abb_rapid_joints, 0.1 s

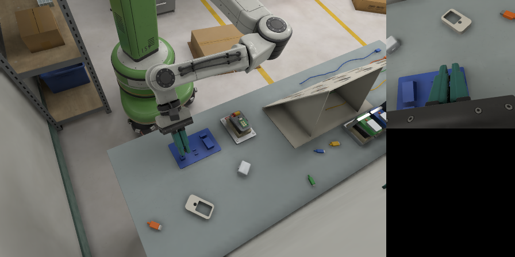R joints 3 84 95 109 -37 -93 84, 716 -401 865, 69 -20 -70, -28 -96 0, 8. Torso joints 326. Camera 926 -626 1499, -33 40 -85, 70 71 7
MoveAbsJ [3.1,84.2,94.6,109.4,-37.4,-92.9,83.7], vmax, fine, tool0;
g_MoveTo 7.6;
Set_torso [325.6];

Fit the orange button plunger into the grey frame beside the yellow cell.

MoveAbsJ [-2.7,86.7,93.0,115.3,-40.0,-93.7,84.5], vmax, fine, tool0;
g_MoveTo 4.8;
